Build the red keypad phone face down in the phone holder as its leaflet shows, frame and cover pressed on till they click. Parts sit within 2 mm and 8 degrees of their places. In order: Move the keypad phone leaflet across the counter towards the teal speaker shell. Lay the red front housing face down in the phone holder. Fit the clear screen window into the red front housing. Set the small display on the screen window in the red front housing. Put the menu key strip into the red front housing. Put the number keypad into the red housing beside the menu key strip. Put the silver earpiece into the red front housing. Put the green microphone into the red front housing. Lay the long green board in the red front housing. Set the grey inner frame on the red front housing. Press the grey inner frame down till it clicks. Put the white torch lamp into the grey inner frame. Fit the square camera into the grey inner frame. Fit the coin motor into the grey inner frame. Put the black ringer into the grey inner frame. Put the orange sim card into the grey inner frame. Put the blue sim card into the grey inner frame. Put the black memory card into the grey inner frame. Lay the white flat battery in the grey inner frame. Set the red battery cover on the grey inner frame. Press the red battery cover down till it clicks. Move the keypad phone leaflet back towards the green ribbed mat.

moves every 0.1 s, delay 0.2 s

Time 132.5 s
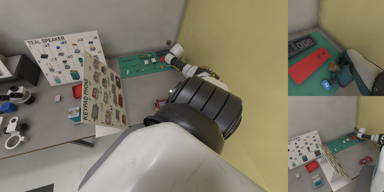C560 R559671421477597511584514553021t516521606i517570607m506544572r490540564l479539558e560598323 E450560

Rm500500497r500500497l501501498
Rm500500497l500501498
Rt500501500i500497500m500500497r500501498
R500495499m500500499
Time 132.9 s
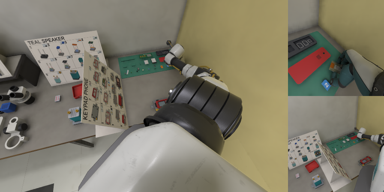C560 R559671421477597511584514553020t517523606i517570607m506544569r490540561l479540555e560598323 E450560

R499492498
R499491499i501497499r500501500
R499491499
hold
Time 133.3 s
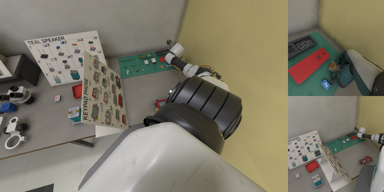C560 R559669421477597511584514553020t517523606i517570608m506544568r490541560l479540555e561597323 E450560

hold
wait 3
R499497498
hold
hold
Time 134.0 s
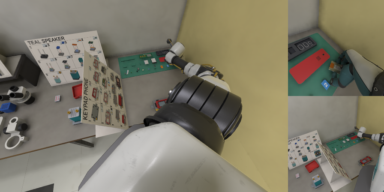C560 R559668421477597510584515553020t517523606i517570608m506544568r490541560l479540555e562596323 E450560

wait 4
R498492499
R494487499
R484489498501500499500
R474495497501499498500
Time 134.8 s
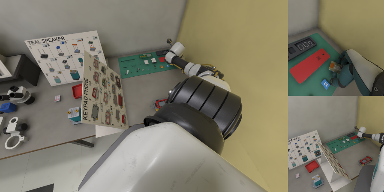C560 R558667421477597511584514553020t517523606i517570608m506544568r490541560l479540555e564595324 E450560

R463498498502499498500
R456498498503499497500
R453498498503499497500
R454499498503499497500
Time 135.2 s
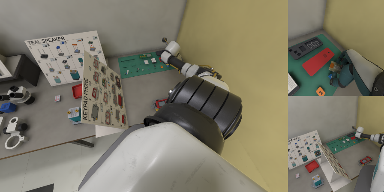C560 R547665421479597513583511554019t517523606i517570608m506544568r490541560l479540555e557601323 E450560

R454499498503500497500
R453499498503500497500
R454498498503499497500
R454499498503499497500
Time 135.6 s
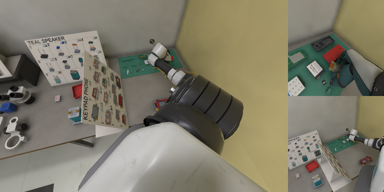C560 R526665421484597517583504555019t517523606i517570608m506544568r490541560l479540555e541610322 E450560

R454499498503499497500
R454499497503499497500
R455498497503499497500
R455499498503500497500
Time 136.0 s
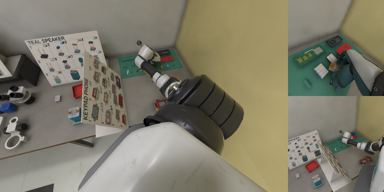C560 R509665421487597520583499556019t517523606i517570608m506544568r490541560l479540555e523614321 E450560

R455498498504500497500
R455498497504499498500
R457498497503499498500
R463499498502499498500
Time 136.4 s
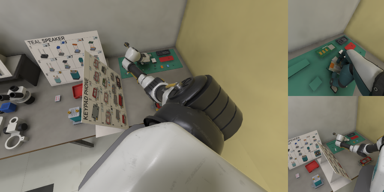C560 R491665421491597524582493556019t517523606i517570608m506544568r490541560l479540555e506612321 E450560

R475504498502500498500
R487508498
R496507498501500500500
R500503499
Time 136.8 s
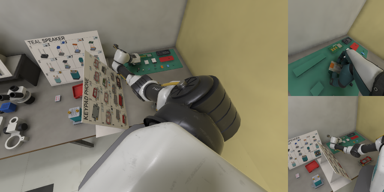C560 R478667421494596527582489557019t517523606i517570608m506544568r490541560l479540555e495607322 E450560

hold
hold
hold
hold
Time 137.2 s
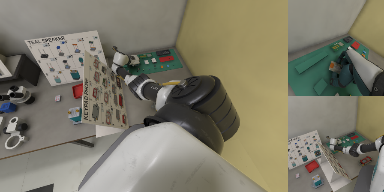C560 R477669421494596527581489557019t517523606i517570608m506544568r490541560l479540555e494607322 E450560

hold
R501498498
hold
hold
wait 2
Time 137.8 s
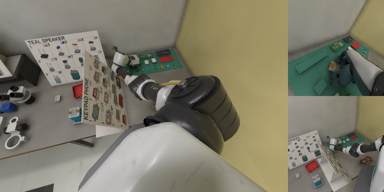C560 R477669420494596527582489557019t517523606i517570608m506544568r490541560l479540555e494607322 E450560

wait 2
R501500498
R501502497501499501500
R500502497
hold
R500498498i500499500
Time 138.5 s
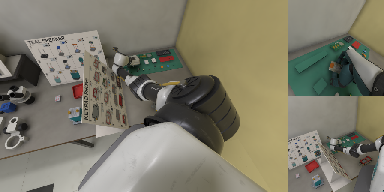C560 R477670420493596528581489557019t517523606i517570608m506544568r490541560l479540555e495608321 E450560

Rt500499500i500501500
Rt500496500i500503500
Rt499494501i500505500
Rt499495500i499506499m500500503r500500502l500500502
